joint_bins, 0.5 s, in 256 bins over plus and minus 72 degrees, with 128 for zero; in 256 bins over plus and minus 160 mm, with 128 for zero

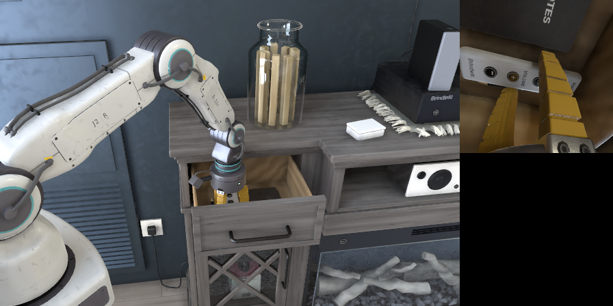R joints 5 65 85 30 12, 543 -38 32, 0 0 -100, -28 -96 0, 63. Torso joints 459. Camera -72 -515 694, 68 52 -52, 61 -80 -1

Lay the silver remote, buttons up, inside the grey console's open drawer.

128 134 125 125 126 135 128
